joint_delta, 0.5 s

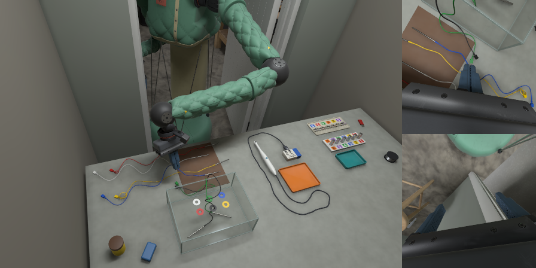R joints -34 4 -11 143 1 -100 1, 306 -158 674, 13 10 -99, -18 98 8, 110. L joints 70 50 -77 91 53 -91 -79, 886 414 885, 22 34 -91, 87 -49 3, 1. Torso joints 673. Camera 1409 684 1678, -65 -23 -72, -39 92 6

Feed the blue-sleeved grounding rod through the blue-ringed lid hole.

R501500500500500499500500 L558548534547562494417503
